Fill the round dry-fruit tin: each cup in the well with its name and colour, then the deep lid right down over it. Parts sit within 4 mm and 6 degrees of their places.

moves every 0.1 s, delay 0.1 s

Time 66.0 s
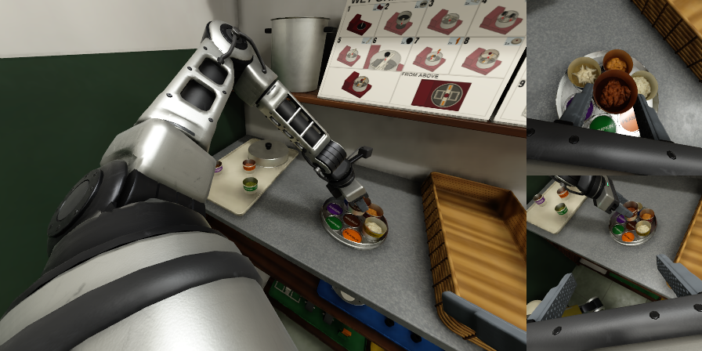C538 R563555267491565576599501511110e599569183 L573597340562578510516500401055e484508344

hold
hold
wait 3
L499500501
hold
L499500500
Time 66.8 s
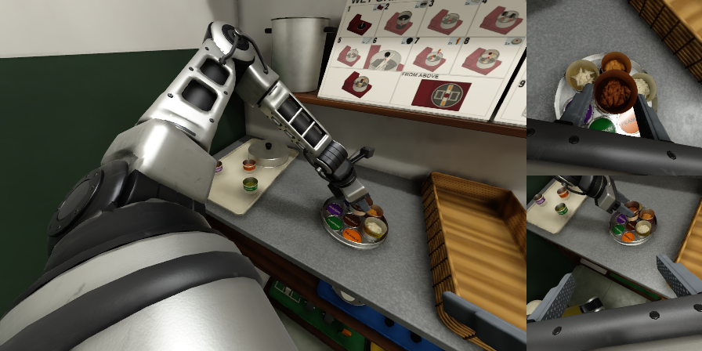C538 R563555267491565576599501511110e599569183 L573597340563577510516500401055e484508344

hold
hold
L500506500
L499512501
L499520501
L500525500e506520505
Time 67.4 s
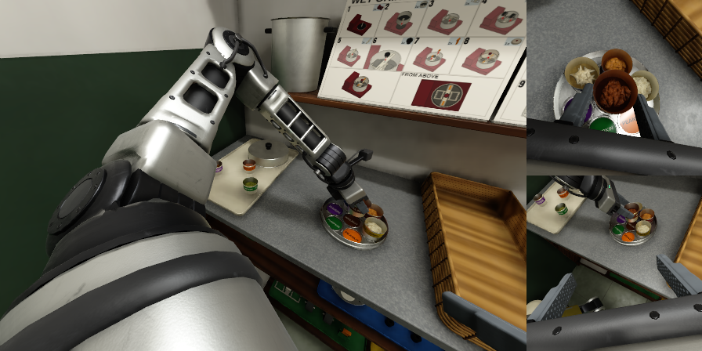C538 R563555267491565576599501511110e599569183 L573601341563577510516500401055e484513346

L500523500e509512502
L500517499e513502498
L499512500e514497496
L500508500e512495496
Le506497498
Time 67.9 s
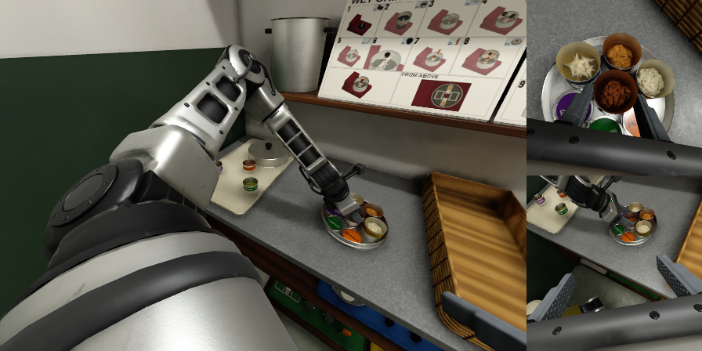C538 R563555267491565576599501511110e599569183 L573611341563577510516500401055e491516345

hold
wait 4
L501501500
hold
hold
L500501500500500500510
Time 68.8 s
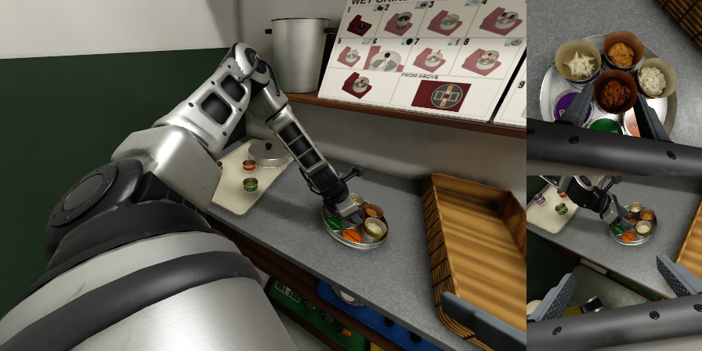C538 R563555267491565576599501511110e599569183 L573611341562577510516500401055e491515345

L500501500500500500506
hold
L501500500
L501498500
L500491500
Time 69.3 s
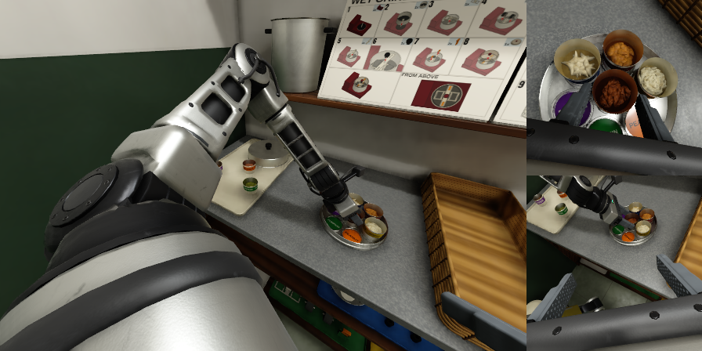C538 R563555267491565576599501511110e599569183 L573612340562577510516500401061e491515345

L498483501e493487498
L489476506500497500500e481484499
L478473513500492500511e471481499
L465480520500488500500e460488501
L456490526500486500500
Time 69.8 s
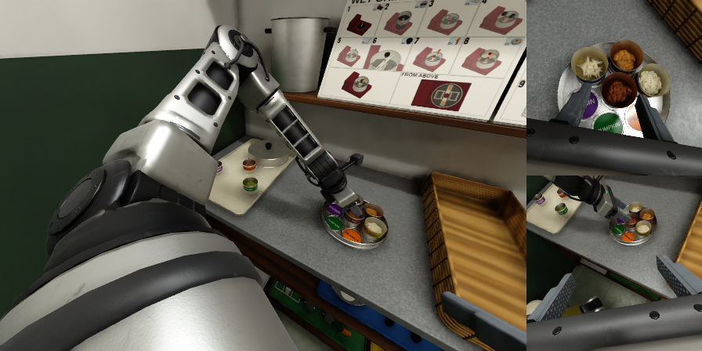C538 R563555267491564576599501511110e599569183 L567600344562577515523500403071e479508345

L452498528500484500500
L451501528501483500500e451510500
L451502528501482500500
L451502529500482500500
L451502528500482501500e458511490
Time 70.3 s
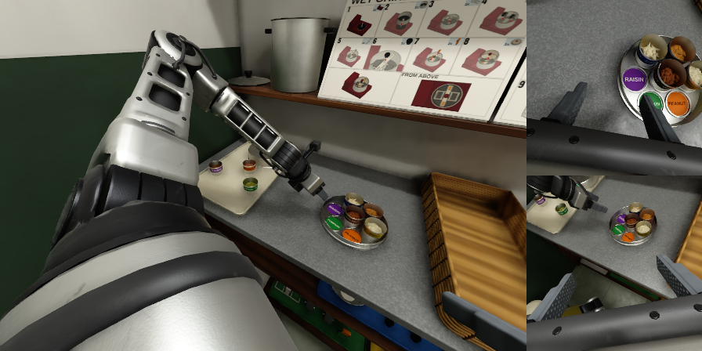C538 R563555267491564576599501511110e599569183 L541600359555577533552500414072e451514344

L453502527500481501500e467502488
L454502526501481500500e477494488
L453502527501481500500e484487488
L452501527501481500500e489483488
L452501527500481501500
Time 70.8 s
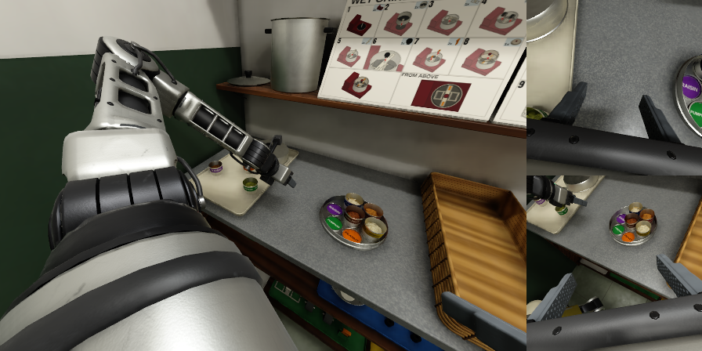C538 R563555267491564576599501511110e599569183 L515601373541577550577500437072e439510338

L453501526500481501500
L453501526500481500500
L452501525501481500500e494490492
L451501526501481500500e497490494
L450501526500482501500
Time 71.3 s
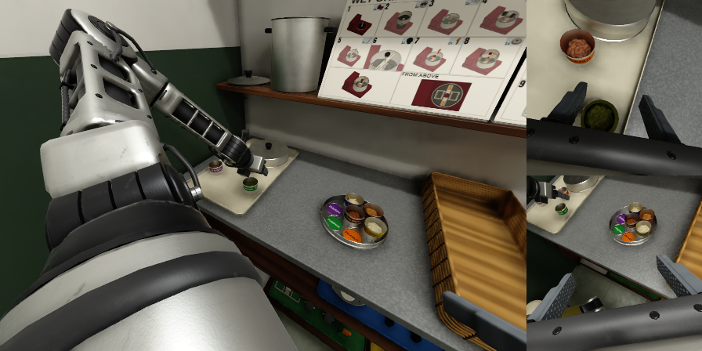C538 R563555267491564576599501511110e599569183 L490601387521577561594500467072e435504333

L449501526500482501500
L449502526500483500500
L450502525500483500500e500498499
L452501524501485500500e503498501
L456501522501487500500e503500502
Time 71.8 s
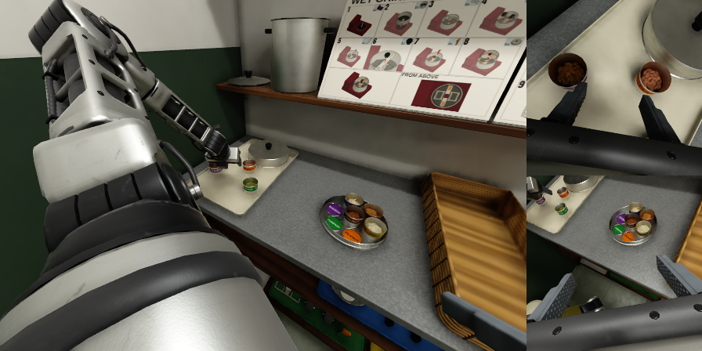C538 R563555267491565576599501511110e599569183 L463602401501577564600500499072e435503332

L466501517500491500500e502501502
L478500511500494500500
L490500505500497501500
hold
hold
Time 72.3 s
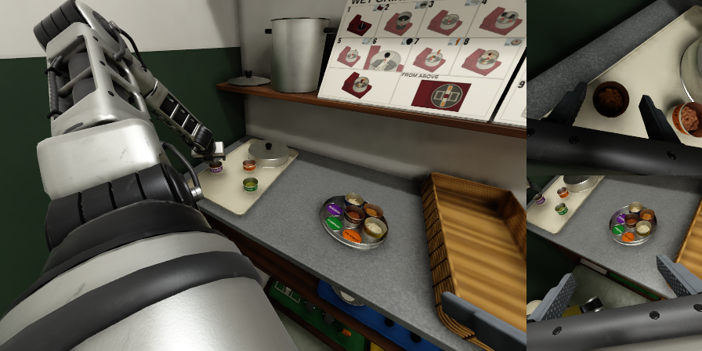C538 R563555267491565576599501511110e599569183 L449603408492576564599500512072e435503333

hold
L500506500
L501512500
L500517500
L500517500
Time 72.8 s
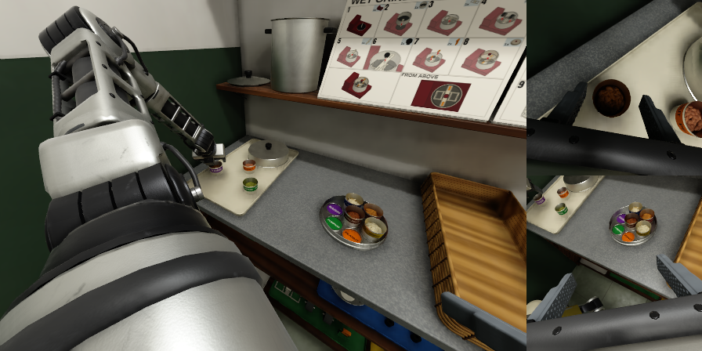C538 R563555267491565576599501511110e599569183 L450606408492576564599500512072e434508334

L500514499
L500510500
L500505500
hold
hold
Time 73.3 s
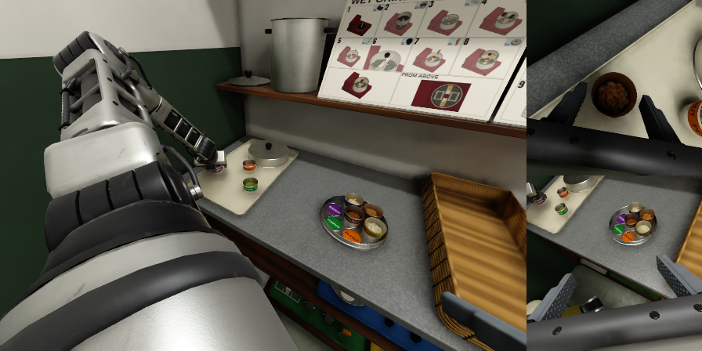C538 R563555267491565576599501511110e599569183 L450612408492576564599500512072e433512335

L500499500500500500479
hold
L500500500
hold
L500499500
L500492500500500500493
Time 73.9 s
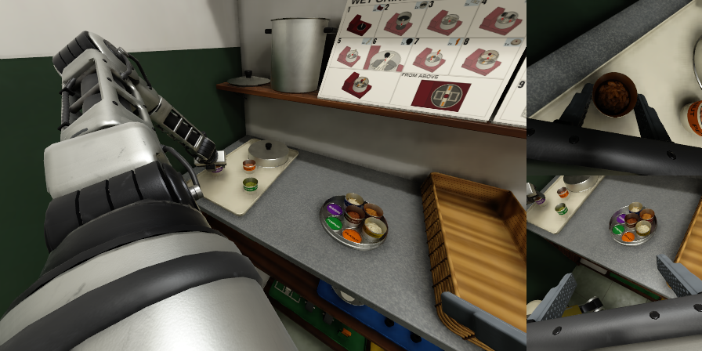C538 R563555267491565576599501511110e599569183 L450612408492576564599500512056e433512335

L501483500500500500504
L507472497500503500500
L516467493500507500500e508469489
L530473487500511500500e507474490
L543485482500515500500e503486493
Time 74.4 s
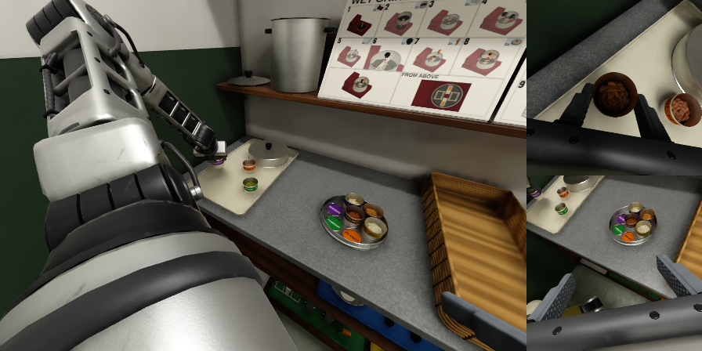C538 R563555267491565576599501511110e599569183 L457598405498576565600500502055e436500330

L547494480500518500500e499495496
L546498480500518500500e495502498
L544499481500518499500e493507500
L543501482500518499500e492510501
L542501482500519500500e494511502
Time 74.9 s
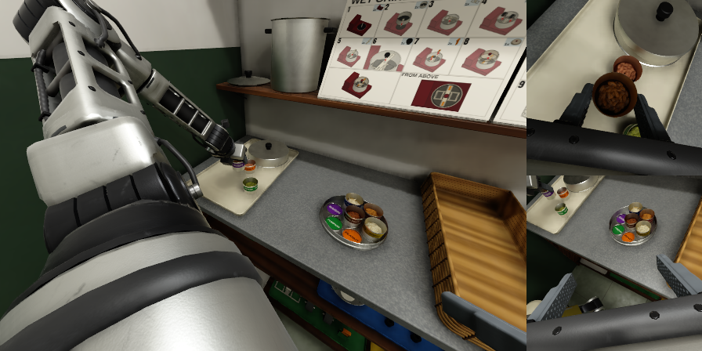C538 R563555267491565576599501511110e599569183 L483597393522576561594500466055e433501330

L540501482500518500500
L540500482500518500500e500509505
L539500482500518500500e501508506
L539500481499518499500
L538500482500518500500
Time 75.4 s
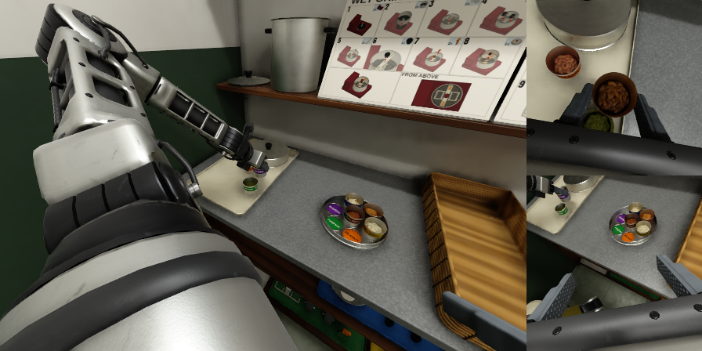C538 R563555267491565576599501511110e599569183 L503597384539576551579500439055e434505333

L538501482500518500500
L537501482500518500500
L537500481500518499500e519499510
L538500481500518499500e523495510
L539500481500518500500e528496511
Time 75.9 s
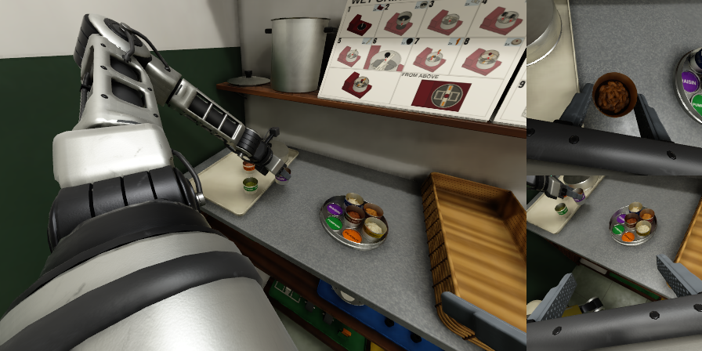C538 R563555267491565576599501511110e599569183 L523597374554576535555500416055e443506338

L539499481500518500500e531494510
L539499480500518500500e534493508
L541500479500518500500
L543500478500518500500
L543499478500518500500
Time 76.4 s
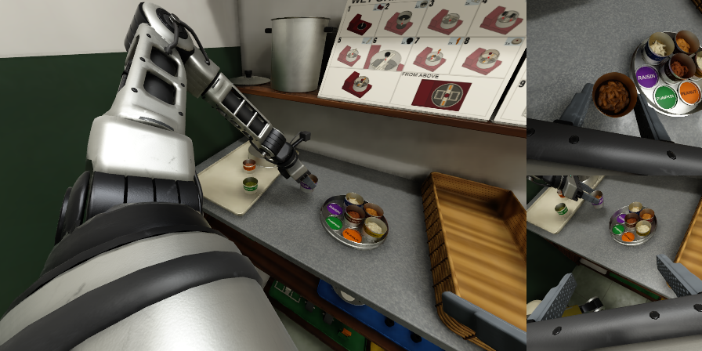C538 R563555267491565576599501511110e599569183 L545597363562577516524501403055e463502342

L543499478499517499500
L541500479499515499500
L531500483500511500500
L520500489500507500500
L509500495
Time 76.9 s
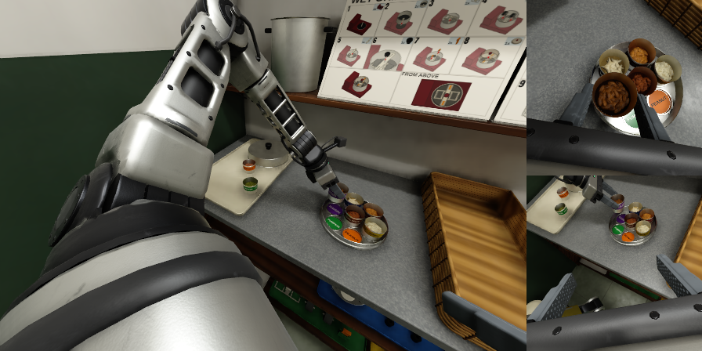C538 R563555267491565576599501511110e599569183 L564597353564577499500500400055e484500341

L503499499500501500500
L500499500
hold
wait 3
L499500501
hold
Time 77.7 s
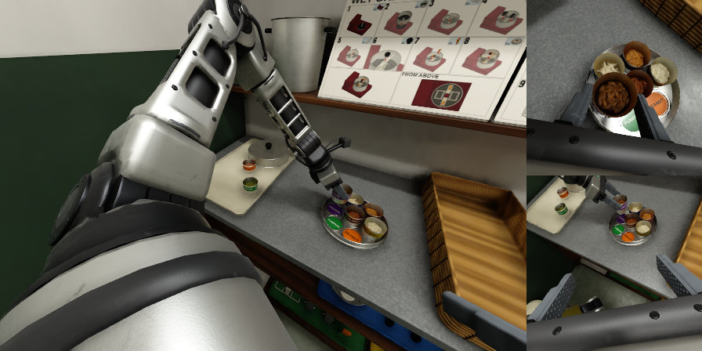C538 R563555267491565576599501511110e599569183 L564597352564577499499500400055e485499340

hold
hold
L500505500
L500512500
L500521500
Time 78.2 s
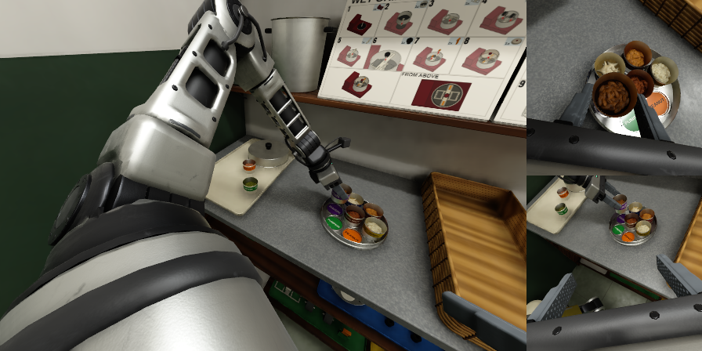C538 R563555267491565576599501511110e599569183 L564600353564577499499500400055e485502342

L499525500
L499522501
L500517501
L500512500
L500508500
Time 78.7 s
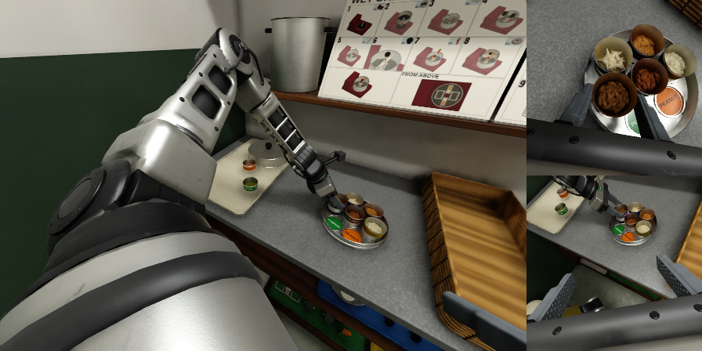C538 R563555267491565576599501511110e599569183 L564610353564577499499500400055e483513346

L500504500
hold
hold
L500501500500500500510
L500501500500500500506
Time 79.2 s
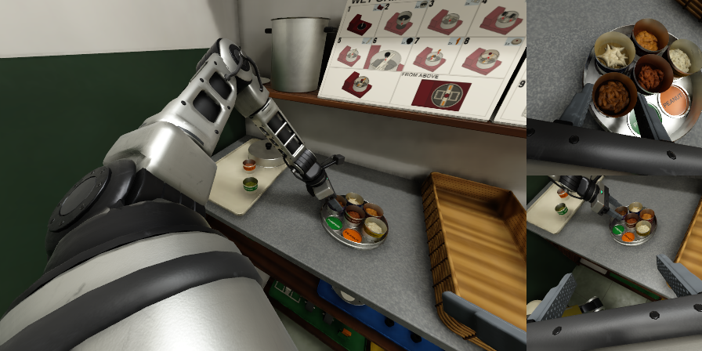C538 R563555267491565576599501511110e599569183 L564611353564577499499500400055e483514347

hold
hold
hold
hold
L500496499
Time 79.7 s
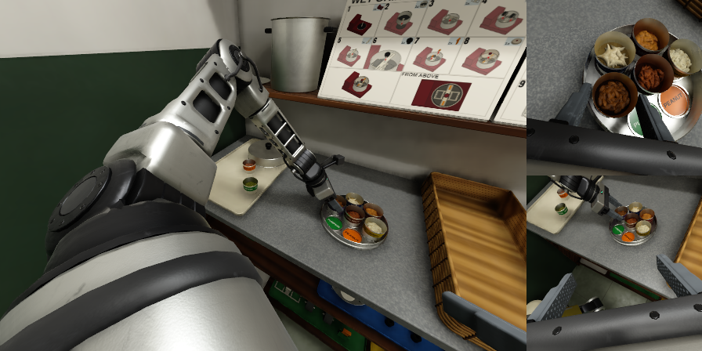C538 R563555267491565576599501511110e599569183 L564611353564577499499500400061e483514347

L500490499
L500483500
L500476500
L500474500500500500511e500476491
L500479500e499481492
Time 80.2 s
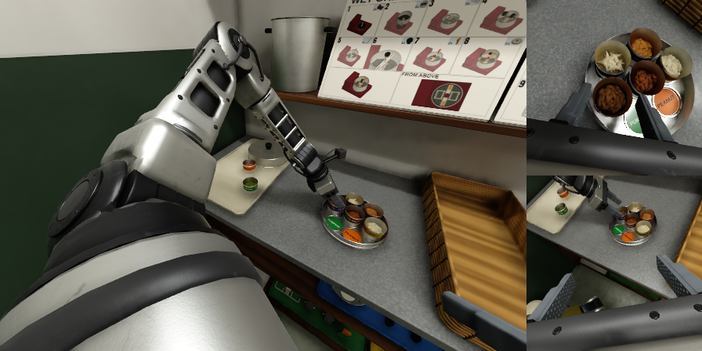C538 R563555267491565576599501511110e599569183 L564603353565576499499500400061e483504343

L500488501e501488494
L500495500e501494497
Le500499500
hold
hold
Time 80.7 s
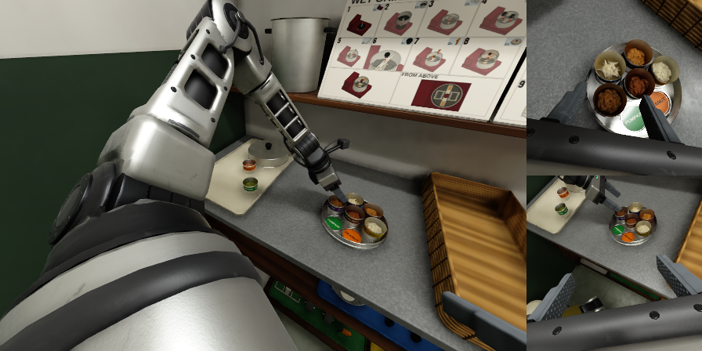C538 R563555267491565576599501511110e599569183 L564599353564577499499500400072e483502342

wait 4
L501500499
hold
hold
hold
L500500501
L498498505501499500500
